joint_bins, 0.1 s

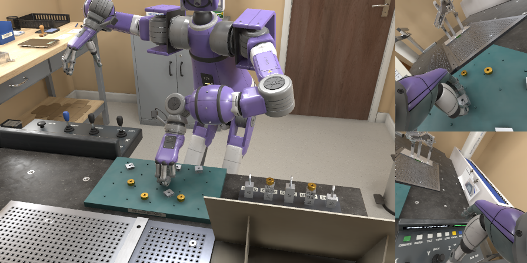R joints 117 97 -64 143 80 -90 62, 350 -332 272, 0 0 -100, 95 -30 0, 96, tips 15 -12 123, 21 106 124, 4 106 125, -13 107 122. L joints 100 38 -98 115 36 -84 99, 498 103 37, 0 0 -100, -97 -25 0, 23, tips 15 -28 124, 24 -66 126, 6 -66 125, -10 -40 66. Torso joints 445. Camera 1225 640 695, -76 -44 -48, -50 87 -1

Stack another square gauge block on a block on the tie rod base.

128 128 128 128 128 128 128 255 128 128 128 128 128 128 128 128 128 128 128 128 128 128 128 128 128 128 128 16 128 128 128 128 127 128 128 127 128 128 128 128 128
